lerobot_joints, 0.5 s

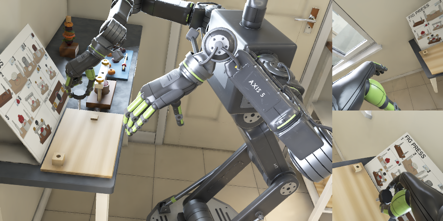R joints 96 27 -94 101 -120 72 -112, 537 -38 156, 1 -1 -100, 98 19 1, 22, tips 15 21 124, 15 73 125, 6 45 63, -10 42 56, -22 41 51. L joints 99 79 -60 117 87 -94 36, 407 359 325, 0 -1 -100, -100 0 0, 96, tips 15 12 123, 21 -106 124, 4 -106 125, -13 -107 122, -28 -104 102. Torso joints 435. Base. Camera 613 987 806, -28 -78 -56, -96 26 13
{"right_j1.pos": 95.8, "right_j2.pos": 27.3, "right_j3.pos": -94.1, "right_j4.pos": 100.9, "right_j5.pos": -120.2, "right_j6.pos": 72.1, "right_j7.pos": -111.5, "right_grip.pos": 23, "right_thumb_x.pos": 14.8, "right_thumb_y.pos": 21.5, "right_thumb_z.pos": 124.4, "right_index_x.pos": 14.6, "right_index_y.pos": 72.7, "right_index_z.pos": 125.3, "right_middle_x.pos": 6.2, "right_middle_y.pos": 45.0, "right_middle_z.pos": 62.7, "right_ring_x.pos": -10.1, "right_ring_y.pos": 42.4, "right_ring_z.pos": 56.1, "right_little_x.pos": -21.7, "right_little_y.pos": 41.4, "right_little_z.pos": 51.3, "left_j1.pos": 99.2, "left_j2.pos": 79.4, "left_j3.pos": -60.2, "left_j4.pos": 116.7, "left_j5.pos": 86.7, "left_j6.pos": -94.0, "left_j7.pos": 36.0, "left_grip.pos": 100, "left_thumb_x.pos": 15.1, "left_thumb_y.pos": 12.0, "left_thumb_z.pos": 123.1, "left_index_x.pos": 21.1, "left_index_y.pos": -105.7, "left_index_z.pos": 124.2, "left_middle_x.pos": 4.0, "left_middle_y.pos": -106.2, "left_middle_z.pos": 125.3, "left_ring_x.pos": -12.5, "left_ring_y.pos": -106.9, "left_ring_z.pos": 121.5, "left_little_x.pos": -28.1, "left_little_y.pos": -104.4, "left_little_z.pos": 102.2, "t1.pos": 434.6, "forward.pos": 0.0, "left.pos": 0.0, "turn_left.pos": 0.0}

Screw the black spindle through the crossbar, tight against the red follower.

{"right_j1.pos": 99.4, "right_j2.pos": 48.7, "right_j3.pos": -91.7, "right_j4.pos": 116.9, "right_j5.pos": -113.6, "right_j6.pos": 71.9, "right_j7.pos": -121.0, "right_grip.pos": 8, "right_thumb_x.pos": 15.4, "right_thumb_y.pos": 36.5, "right_thumb_z.pos": 121.4, "right_index_x.pos": 16.5, "right_index_y.pos": 57.9, "right_index_z.pos": 122.4, "right_middle_x.pos": 6.2, "right_middle_y.pos": 45.0, "right_middle_z.pos": 62.6, "right_ring_x.pos": -10.6, "right_ring_y.pos": 42.0, "right_ring_z.pos": 56.5, "right_little_x.pos": -21.1, "right_little_y.pos": 40.7, "right_little_z.pos": 51.4, "left_j1.pos": 99.2, "left_j2.pos": 79.4, "left_j3.pos": -60.3, "left_j4.pos": 116.6, "left_j5.pos": 86.7, "left_j6.pos": -93.9, "left_j7.pos": 35.9, "left_grip.pos": 100, "left_thumb_x.pos": 15.1, "left_thumb_y.pos": 12.0, "left_thumb_z.pos": 123.1, "left_index_x.pos": 21.1, "left_index_y.pos": -105.6, "left_index_z.pos": 124.2, "left_middle_x.pos": 4.0, "left_middle_y.pos": -106.2, "left_middle_z.pos": 125.3, "left_ring_x.pos": -12.5, "left_ring_y.pos": -106.9, "left_ring_z.pos": 121.5, "left_little_x.pos": -28.1, "left_little_y.pos": -104.4, "left_little_z.pos": 102.2, "t1.pos": 434.6, "forward.pos": -0.1, "left.pos": -0.1, "turn_left.pos": 0.0}
